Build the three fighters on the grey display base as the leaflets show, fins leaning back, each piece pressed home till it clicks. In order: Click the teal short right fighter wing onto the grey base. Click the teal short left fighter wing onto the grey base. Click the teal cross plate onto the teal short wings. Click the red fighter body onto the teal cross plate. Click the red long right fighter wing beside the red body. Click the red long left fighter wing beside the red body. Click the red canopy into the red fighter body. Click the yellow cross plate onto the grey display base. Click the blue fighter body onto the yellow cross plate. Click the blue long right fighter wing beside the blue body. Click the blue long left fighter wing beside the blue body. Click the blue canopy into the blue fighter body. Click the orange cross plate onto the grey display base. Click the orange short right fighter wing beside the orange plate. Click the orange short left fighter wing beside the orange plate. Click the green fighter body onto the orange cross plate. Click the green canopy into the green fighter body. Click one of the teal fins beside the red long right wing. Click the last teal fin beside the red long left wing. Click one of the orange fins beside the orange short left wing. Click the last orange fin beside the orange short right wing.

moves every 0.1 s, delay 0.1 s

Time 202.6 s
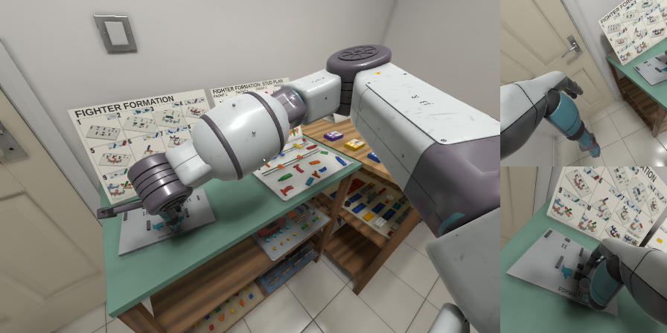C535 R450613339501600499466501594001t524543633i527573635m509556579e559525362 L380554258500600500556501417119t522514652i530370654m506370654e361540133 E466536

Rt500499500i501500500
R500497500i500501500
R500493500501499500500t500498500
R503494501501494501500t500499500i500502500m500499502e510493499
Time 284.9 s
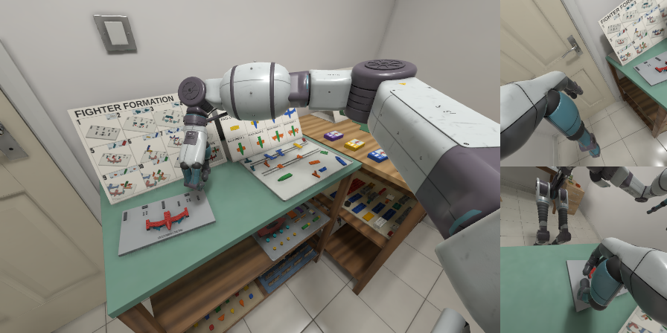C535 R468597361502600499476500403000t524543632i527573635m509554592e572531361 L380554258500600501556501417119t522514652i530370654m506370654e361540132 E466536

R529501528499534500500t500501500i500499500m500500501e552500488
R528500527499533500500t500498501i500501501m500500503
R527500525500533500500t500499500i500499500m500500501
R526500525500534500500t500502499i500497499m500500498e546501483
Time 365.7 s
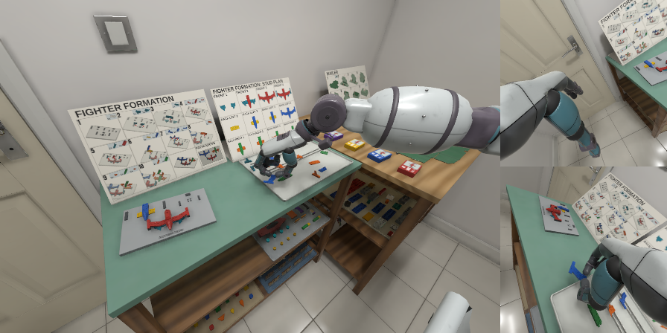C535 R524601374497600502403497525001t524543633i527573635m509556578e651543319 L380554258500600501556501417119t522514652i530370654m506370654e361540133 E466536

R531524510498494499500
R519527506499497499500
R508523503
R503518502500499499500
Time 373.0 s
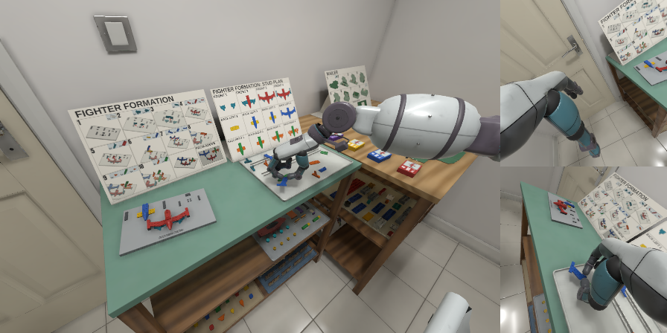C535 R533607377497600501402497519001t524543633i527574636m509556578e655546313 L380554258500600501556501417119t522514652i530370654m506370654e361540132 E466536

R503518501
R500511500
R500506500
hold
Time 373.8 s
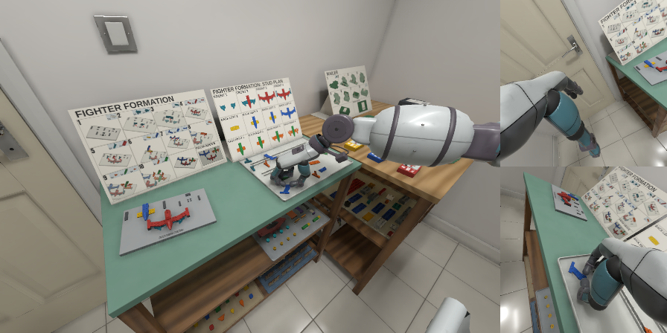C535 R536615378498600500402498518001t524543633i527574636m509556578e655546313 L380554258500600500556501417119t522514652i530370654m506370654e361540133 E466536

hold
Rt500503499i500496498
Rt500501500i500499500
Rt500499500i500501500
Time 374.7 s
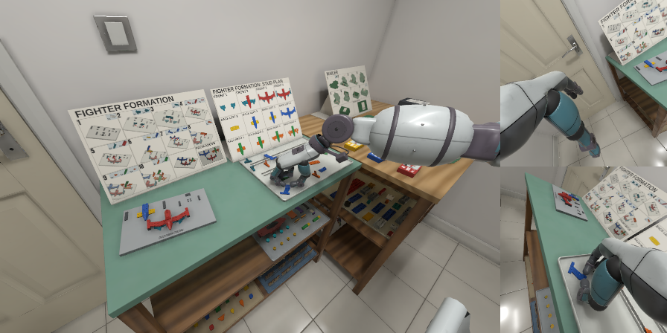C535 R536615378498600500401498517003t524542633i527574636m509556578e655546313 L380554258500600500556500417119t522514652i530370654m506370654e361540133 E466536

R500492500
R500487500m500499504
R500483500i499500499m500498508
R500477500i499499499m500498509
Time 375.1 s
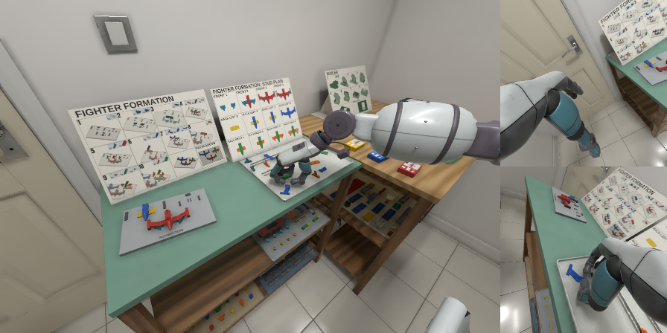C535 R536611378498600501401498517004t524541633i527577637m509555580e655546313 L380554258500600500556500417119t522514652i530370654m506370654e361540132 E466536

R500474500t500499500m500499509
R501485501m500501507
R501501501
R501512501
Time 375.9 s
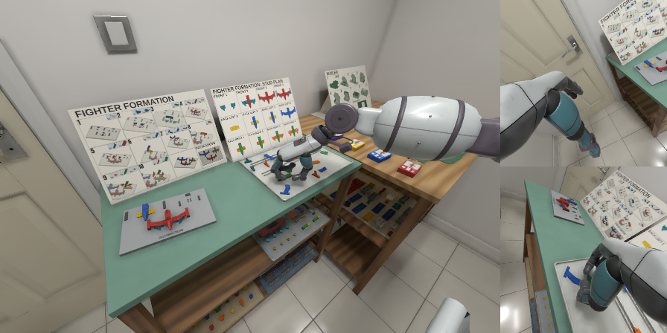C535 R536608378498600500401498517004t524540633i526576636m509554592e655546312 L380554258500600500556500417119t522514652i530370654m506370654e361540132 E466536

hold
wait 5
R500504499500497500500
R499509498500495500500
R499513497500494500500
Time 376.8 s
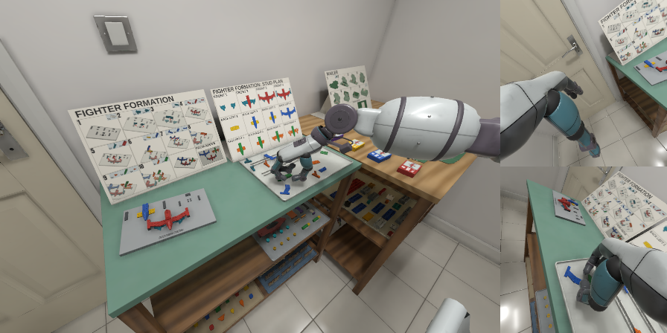C535 R536609378498600500401498514004t524540633i526576636m509554593e655546312 L380554258500600500556501417119t522514652i530370654m506370654e361540133 E466536

R499514498500495500500
R500512499
R500508500500499501500
R500505500
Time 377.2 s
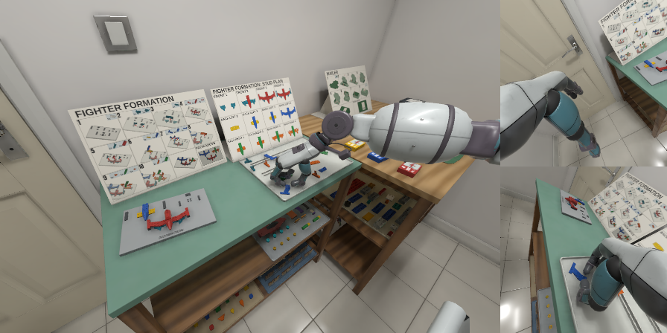C535 R536614377498600500400498509004t524540633i526576636m509554593e654545314 L380554258500600500556500417119t522514652i530370654m506370654e361540132 E466536

R500504500
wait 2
Rt500501500i500498500
Rt500505500i500495500
hold
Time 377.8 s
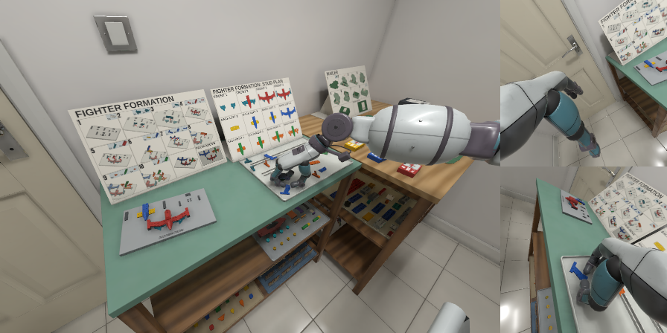C535 R536615377497600500400497509004t524540633i526576635m509554593e654546314 L380554258500600500556500417119t522514652i530370654m506370654e361540133 E466536

Ri500495500
Rt500500499i500499499
Rt501502498i501497498m500500498
Rt501503498i501496498m500499496
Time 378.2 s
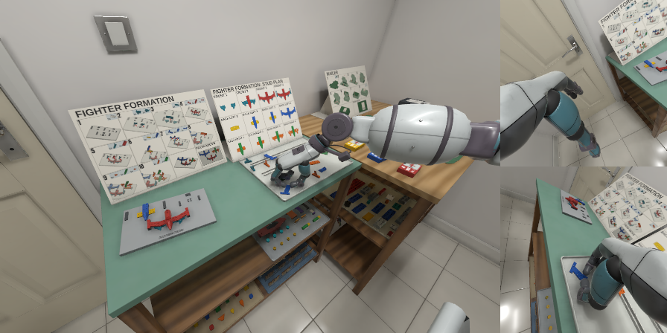C535 R536615377497600500400497509001t524543634i527573636m509554593e654546314 L380554258500600500556501417119t522514652i530370654m506370654e361540133 E466536

hold
Rm500500496
Rm500500496
Rt501504498m500500496
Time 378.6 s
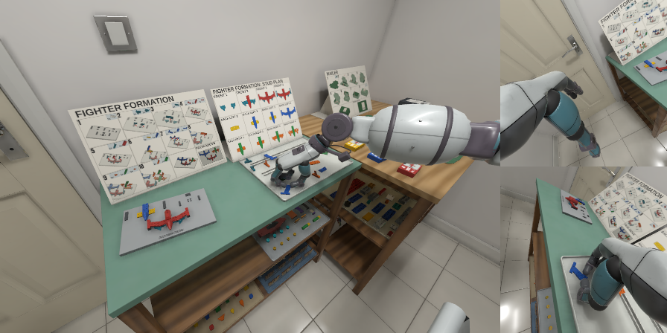C535 R536615377497600500400497509001t524542633i527573635m509554589e654546314 L380554258500600500556500417119t522514652i530370654m506370654e361540133 E466536

R500500499m500500496
R500493499
R498485499m500500496
R493475498500501500500
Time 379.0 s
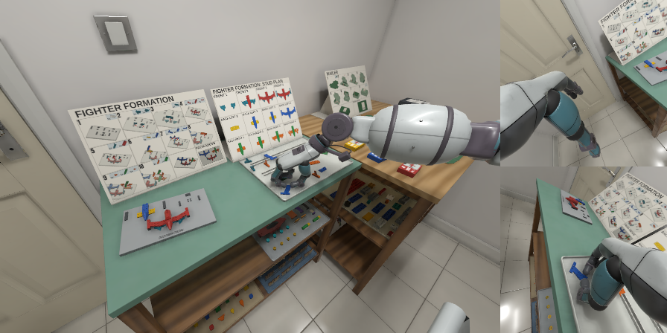C535 R536614377497600500400497509001t524542633i527573636m509554584e654546313 L380554258500600500556500417119t522514652i530370654m506370654e361540132 E466536

R486471496500503499500m500500497
R473471493500506499500t500504499m500501498
R461475489500508499500
R453481487500511500500
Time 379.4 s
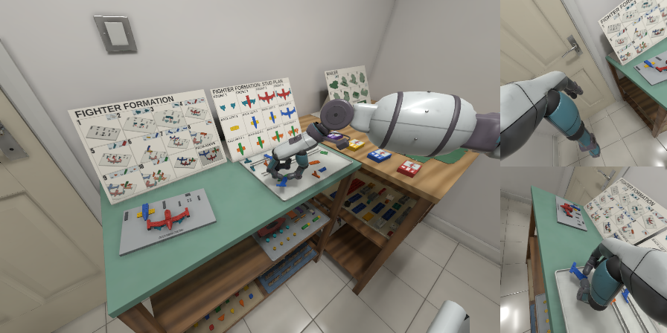C535 R530603375498600500401498513001t524543633i527573636m509554580e653544316 L380554258500600500556501417119t522514652i530370654m506370654e361540133 E466536

R449487486500512500500m500501499
R448493485500514500500e472488531
R447496484500515500500e467486533
R447498485501516500500e462484533
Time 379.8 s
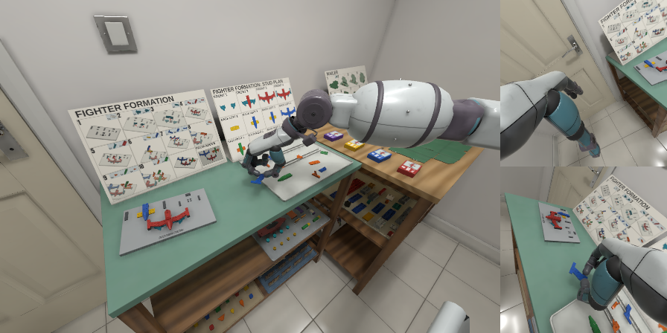C535 R509598369499600500405499530001t524543633i527573636m509556579e643540327 L380554258500600500556500417119t522514652i530370654m506370654e361540133 E466536

R447500484501516500500e457485535
R447500484501517500500e451483535
R447501485500517500500
R447500485500517500500
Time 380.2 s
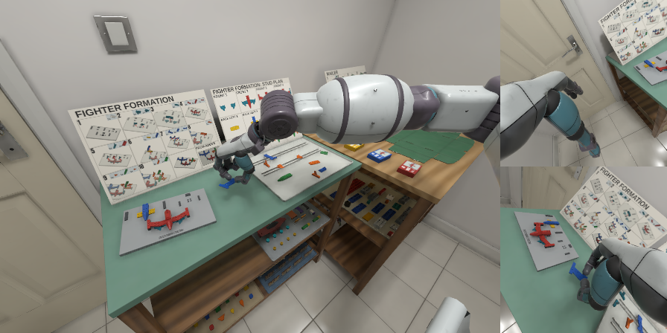C535 R487597363499600500414499551001t524543633i527573636m509556579e625533342 L380554258500600500556500417119t522514652i530370654m506370654e361540133 E466536

R447500485500517499500
R447500485500517499500e430485528
R447500484500517500500e428487524
R447500484501516500500e427490519
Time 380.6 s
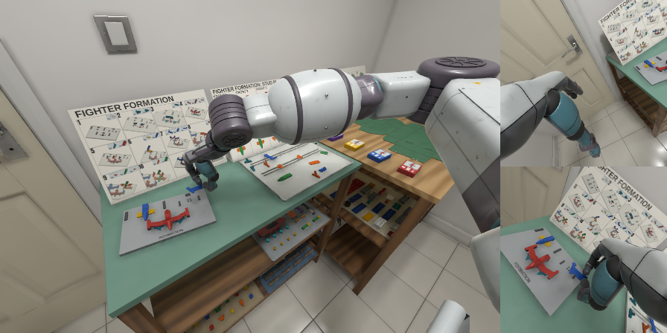C535 R465597357500600499429501571001t524543633i527573636m509556579e598528355 L380554258500600500556500417119t522514652i530370654m506370654e361540133 E466536

R447501484501515500500e424491514
R447503485500514499500e424494510
R447503486500513499500e428496505
R450509486500512500500e432500501
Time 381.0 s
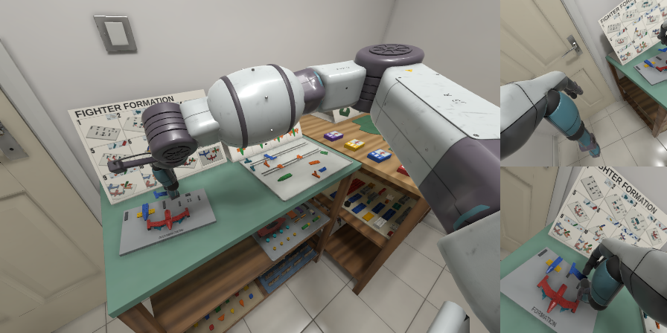C535 R443597350500600498447501585001t524543633i527573636m509556579e567524361 L380554258500600500556500417119t522514652i530370654m506370654e361540133 E466536

R455514486501510500500e438504498
R467521490501507500500e455510498
R479524494501504500500e469514498
R491523498e486513500
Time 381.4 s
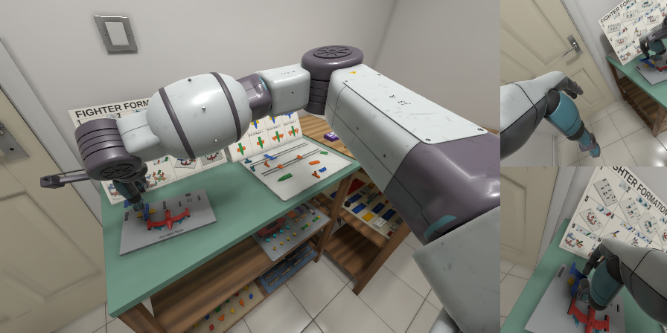C535 R425603345501600498460502591001t524543633i527573636m509556579e542526361 L380554258500600500556500417119t522514652i530370654m506370654e361540133 E466536

R497517499e496509501
R500510500500500501500e501504501
hold
hold
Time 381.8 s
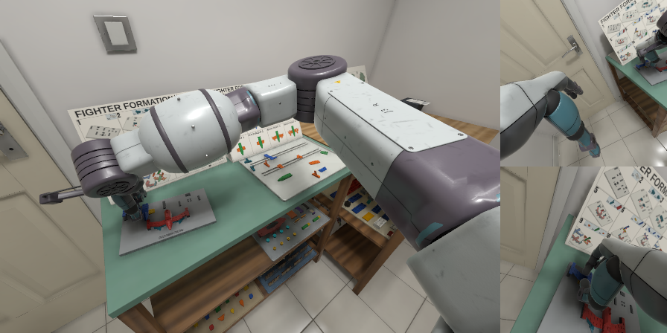C535 R422610344500600498461502592001t524543633i527573636m509556579e538530361 L380554258500600500556501417119t522514652i530370654m506370654e361540132 E466536

hold
hold
hold
Rt502504498
hold
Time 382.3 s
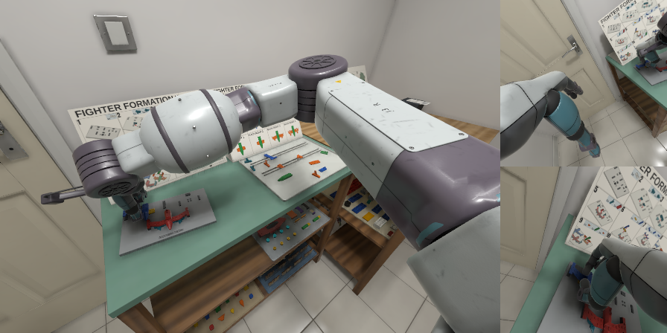C535 R422610344500600498461501592001t524543633i527573636m509556579e538529361 L380554258500600500556500417119t522514652i530370654m506370654e361540133 E466536

hold
R500502500497501500500
R500503500494501500500
R500505500
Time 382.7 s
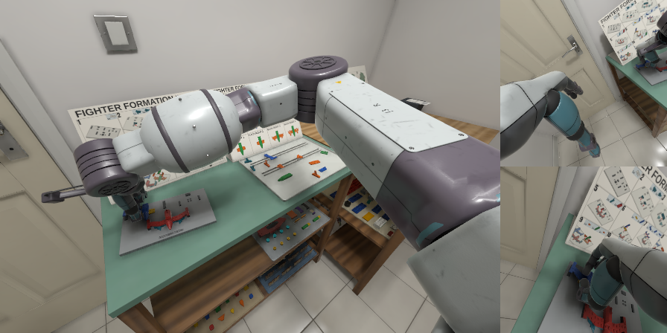C535 R422610344500600496462504592002t525542633i527573636m509556579e538530361 L380554258500600500556501417119t522514652i530370654m506370654e361540133 E466536

R500506500
R500506500
R500505500
R501503499
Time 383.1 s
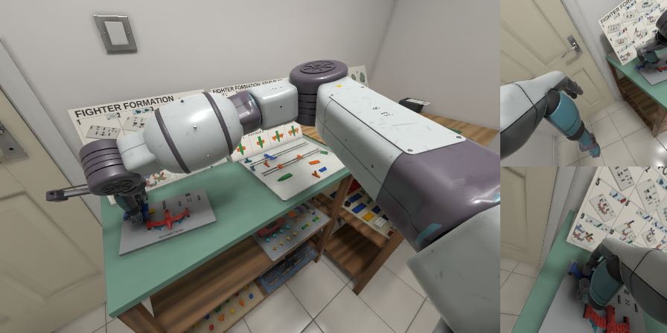C535 R422612344500600493462506592002t525542633i527573635m509556579e539532361 L380554258500600500556500417119t522514652i530370654m506370654e361540133 E466536

R501503499
hold
R499502500
R500502501
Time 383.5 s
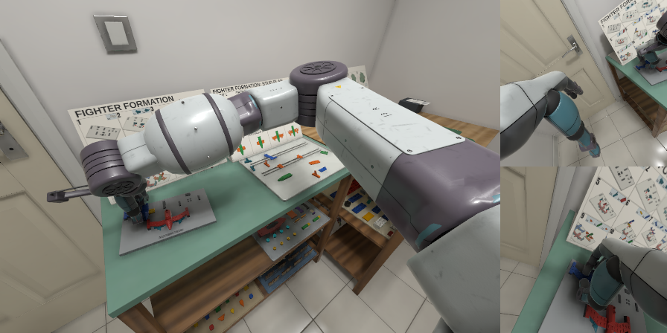C535 R422613344500600493462506592002t525542633i527573635m509556579e539532361 L380554258500600500556501417119t522514652i530370654m506370654e361540133 E466536

hold
R501502501
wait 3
R500502500
hold
hold
Rt500507497i501495498
R501501500t500505498i500496498
Rt500502499i500499499
Rt500499500i500501500
hold
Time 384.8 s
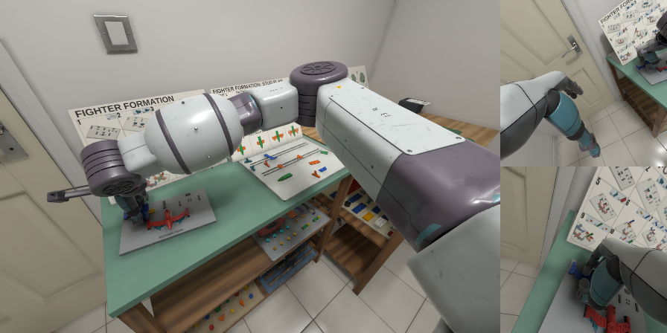C535 R422613344500600493462506592002t525542633i527573635m509556579e539532361 L380554258500600500556500417119t522514652i530370654m506370654e361540133 E466536

R500500501t500498500i500501500
R500497501i500501500
R500494500t499502500i499499500m500499514
R500494499503498500500t499506500i500495500
R501497498507495500500
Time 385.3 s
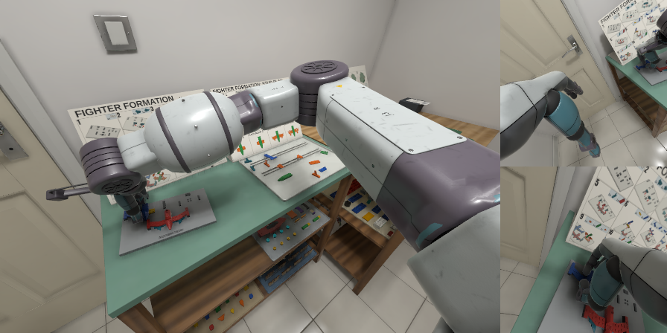C535 R422611344500600494462506592002t524542633i527574635m509554585e540532361 L380554258500600500556500417119t522514652i530370654m506370654e361540132 E466536

R501500498t500505500i501495500
R500501499t500503500i500495500
Rt500503500i500496500e498496499
R500502500t500503500i500497500
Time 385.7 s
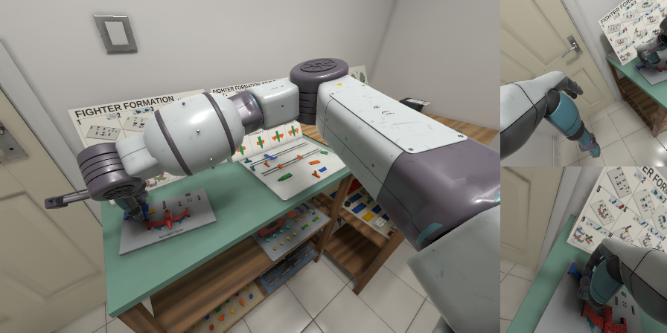C535 R423611344500600499458501591000t524547633i527567635m509555593e539531361 L380554258500600500556500417119t522514652i530370654m506370654e361540133 E466536

R500505500t500504500
R500508500t500501499i500498499
R500510500t501502498i501497499m500500497
R500512500t501504497i501495498m500499496
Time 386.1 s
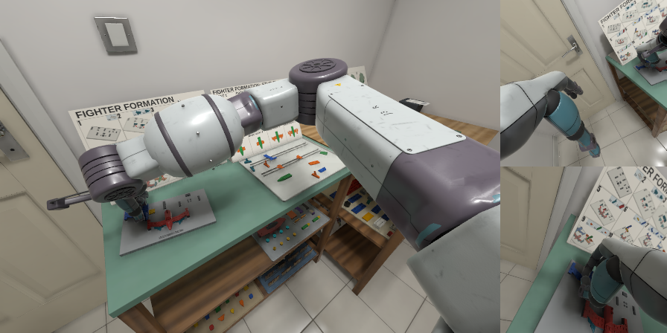C535 R422612344500600500458500591000t524549633i528566634m509555593e539531361 L380555258500600500556501417119t522514652i530370654m506370654e361540133 E466536

R500512499t501505498i501494498
Rm500500496
Rm500500496
Rm500500496
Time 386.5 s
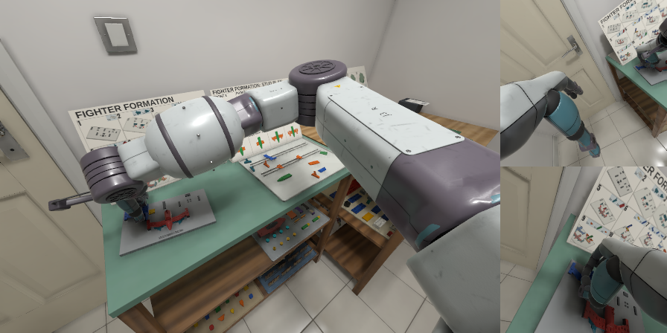C535 R422613345499600500458500591000t524549632i528564633m509554588e539532361 L380554258500600501556501417119t522514652i530370654m506370654e361540133 E466536

Rm500500496
Rm500500496
Rm500500496
R501505499m500500496
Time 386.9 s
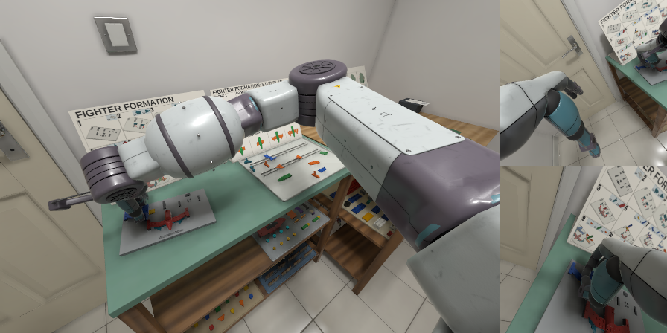C535 R422613345499600500458500591000t524549632i528564633m509554583e539532361 L380554258500600501556501417119t522514652i530370654m506370654e361540133 E466536

R501501498
R500498499t501502499i500498500m500500502
R500495499t500499500i499503501m500500507
R500488500t500496501i499507501m500498510e500491499
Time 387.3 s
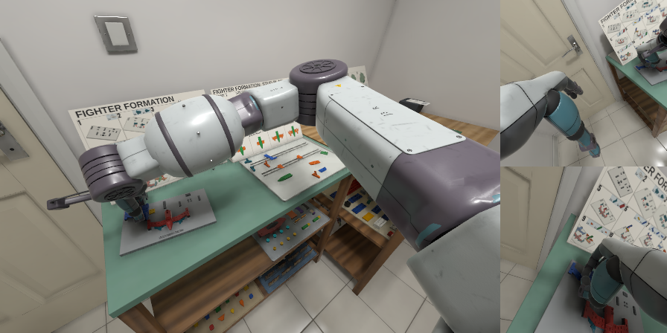C535 R422612344500600499458501591000t524549632i528565634m509554581e539532361 L380555258500600500556500417119t522514652i530370654m506370654e361540132 E466536

R502482501i499507501m500500506e503488499
R507475505501502500500e508484499
R515473511500504500500m500500503
R526476520500508500500t500496500i499504500m500500503
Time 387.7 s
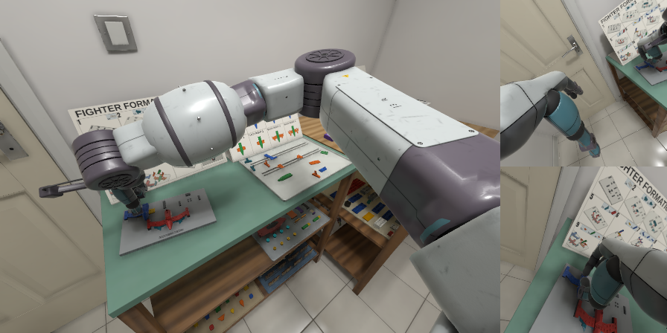C535 R424603345500600500459500591000t524545633i527572636m509554588e541527361 L380554258500600501556501417119t522514652i530370654m506370654e361540133 E466536

R537483528500511499500t500495500i499505500e535491502
R542490532500514499500m500501502e539494502
R544494534500516500500i500502500e538496500
R545499534500517500500e537502500
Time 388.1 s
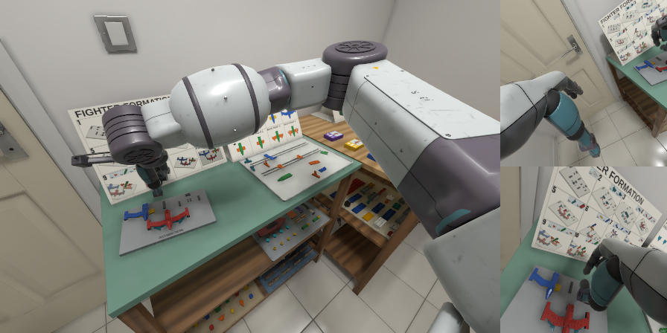C535 R439597357500600500475500597004t524541633i526577636m509554592e554523361 L380554258500600501556501417119t522514652i530370654m506370654e361540132 E466536

R545500534500519499500e534503499
R545501534500520499500e531502498
R544501534500521499500e527500497
R545500534500521499500e528503497
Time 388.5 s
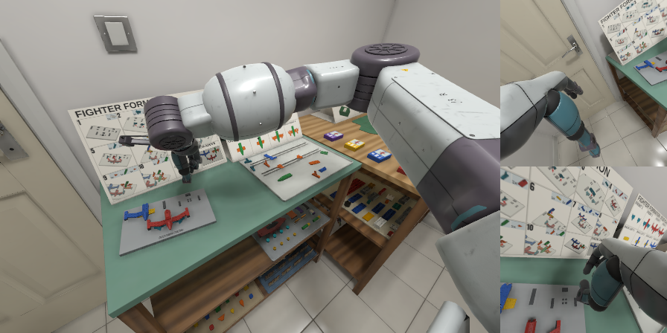C535 R458597371499600500502501600004t524540633i527577636m509554592e569524361 L380554258500600501556501417119t522514652i530370654m506370654e361540132 E466536

R545500534500522499500e525505497
R545500535501522499500e523504496
R544501534501522499500e522504496
R544500534500522499500e522503495
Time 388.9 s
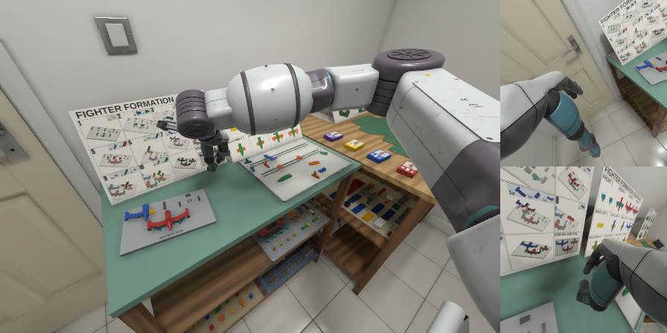C535 R477597385499600500533500594004t524540633i527577636m509554593e581526359 L380555258500600500556501417119t522514652i530370654m506370654e361540132 E466536

R544500534500521499500e520501495
R545500535501520499500
R545499534501520499500
R545500534500519499500e518505495
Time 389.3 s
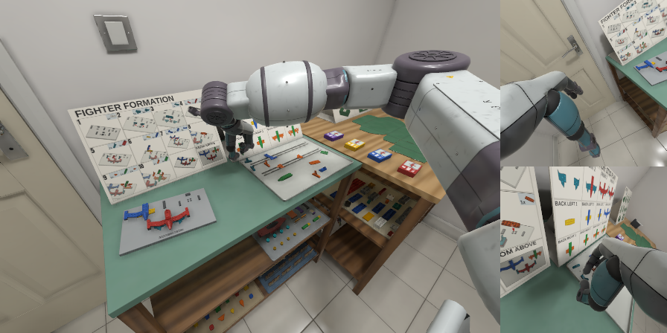C535 R496596399499600500559500580004t524540633i527577636m509554593e591527357 L380554258500600501556501417119t522514652i530370654m506370654e361540132 E466536

R544501534500517499500e516503495
R543503533501515499500e516503495
R540507530501513499500e515505495
R533512525501510500500e510506497
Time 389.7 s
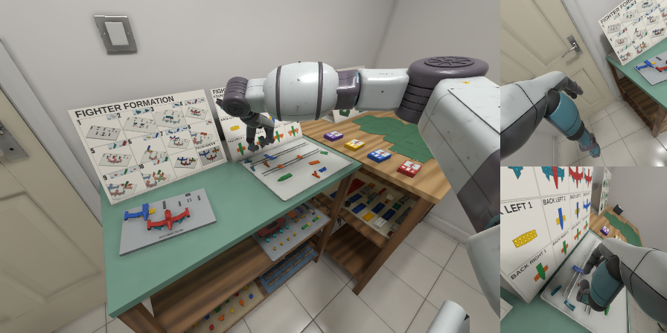C535 R514598413500600500577500564004t524540633i527577636m509554593e598529355 L380554258500600500556501417119t522514652i530370654m506370654e361540132 E466536

R524517519500507500500
R513519510
R505516504501501499500
R501510500
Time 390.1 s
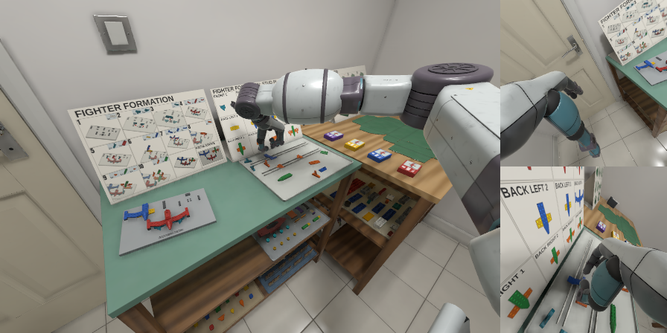C535 R523604420500600499582501557004t524540633i527577636m509554593e602532354 L380554258500600500556501417119t522514652i530370654m506370654e361540132 E466536

hold
hold
hold
hold
hold
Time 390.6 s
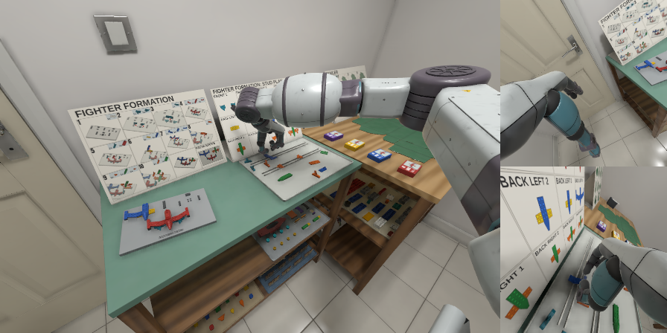C535 R523606420500600500582500557004t524540633i527577636m509554593e602533354 L380554258500600500556500417119t522514652i530370654m506370654e361540133 E466536

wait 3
R497504504
R494508508
R493512509499500501500
R494513508
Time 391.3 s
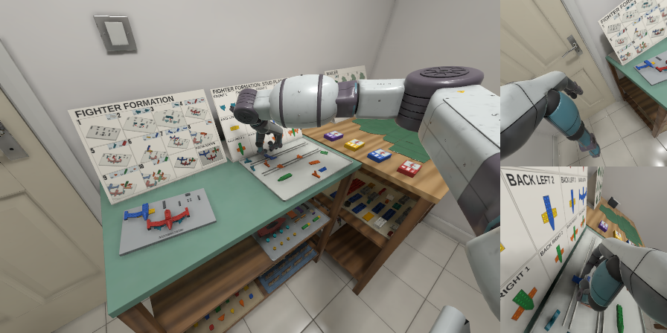C535 R522608422500600500582500557004t524540633i527577636m509554593e600533355 L380554258500600500556501417119t522514652i530370654m506370654e361540133 E466536

R497512504
R499509501e497499501
R500506500e499497500
R500503500
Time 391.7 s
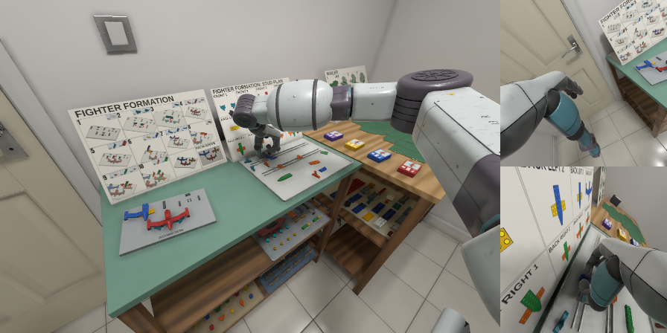C535 R521613423500600499582501557004t524540633i527577636m509554593e598535356 L380554258500600500556500417119t522514652i530370654m506370654e361540132 E466536

hold
hold
Rt500503500i500498500
Rt500506500i500495500
hold
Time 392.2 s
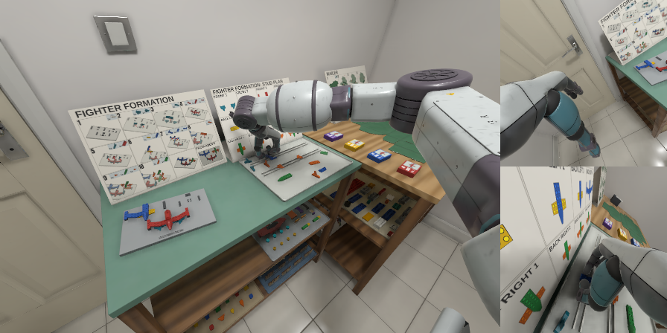C535 R521614423499600499582501557004t524541633i527576636m509554593e598535356 L380554258500600500556500417119t522514652i530370654m506370654e361540132 E466536

Rt500504500i501495500
Rt501500498i501498498
Rt501503497i501496497m500500497
Rm500499496
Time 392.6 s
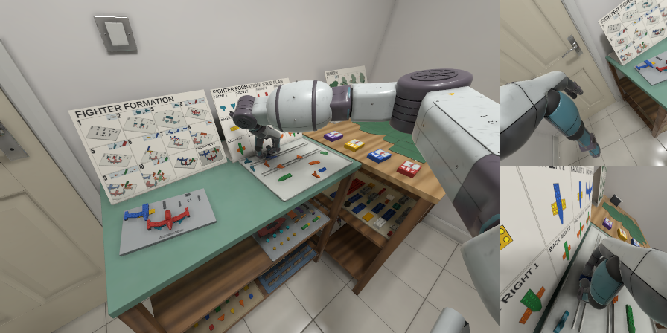C535 R521613423499600499582501557000t524543634i527574637m509554593e598535356 L380554258500600500556500417119t522514652i530370654m506370654e361540132 E466536

Rt500505498i500496498
Rm500500496
Rm500500496
Rt501505498m500500496
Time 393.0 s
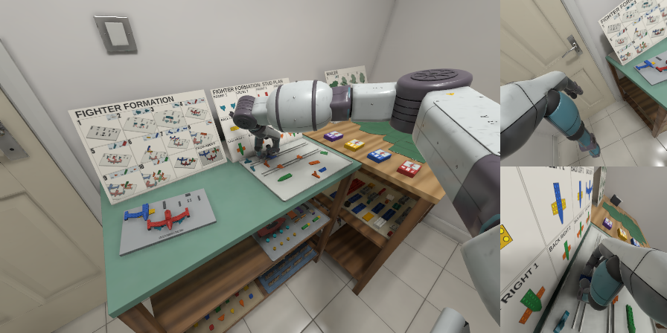C535 R521614423499600499582501557000t524543633i527574635m509553588e598535356 L380554258500600500556500417119t522514652i530370654m506370654e361540132 E466536

R500499500m500500496
R500492500
R498484499500499500500m500500496
R494476495500498500500
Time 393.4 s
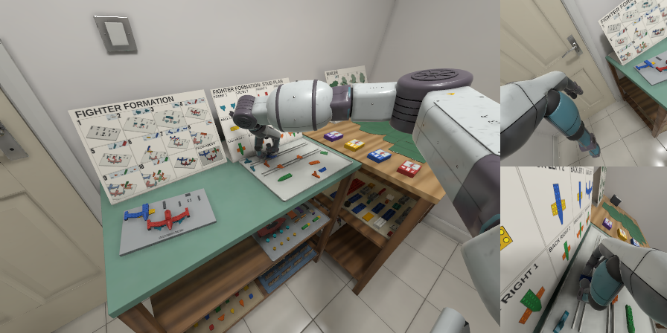C535 R521612423499600499582501557001t524543633i527574635m509554583e598535356 L380554258500600500556500417119t522514652i530370654m506370654e361540132 E466536

R488472490500496500500
R478473482500493500500m500501498
R468478474500489500500e492488502
R462485469500486500500e488489503
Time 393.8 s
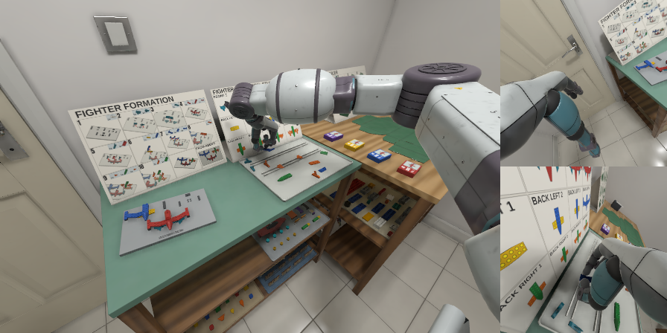C535 R516602419499600500579501562001t524543633i527574635m509554580e598532355 L380554258500600500556500417119t522514652i530370654m506370654e361540132 E466536

R460490466499485500500m500502499e487492503
R459495465499483500500e486495504
R458497466499481500500e485495504
R459499466499480501500e484497504
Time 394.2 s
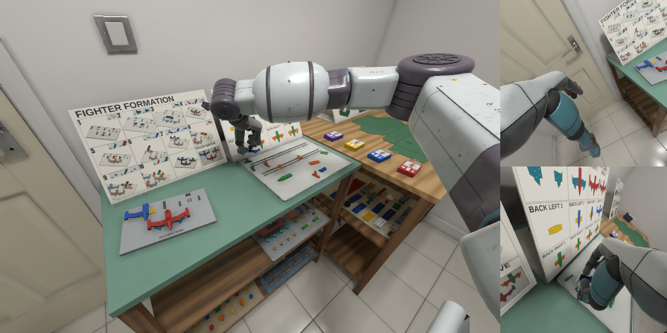C535 R499597405500600500563501577002t524543633i527574635m509556579e592528357 L380554258500600500556500417119t522514652i530370654m506370654e361540133 E466536

R458500465499480501500e484497504
R459500465499479501500e482497504
R458500465499479501500e482497504
R459500466499479501500e481497504
